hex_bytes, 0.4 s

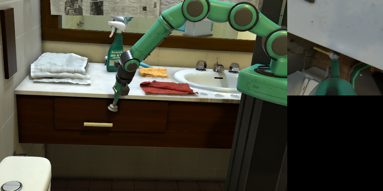R -98 536 1329, -24 90 37, 86 2 51, 40. Camera 632, 2 33 94, 100 -7 0

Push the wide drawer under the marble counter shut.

62B69056D8018007FD000
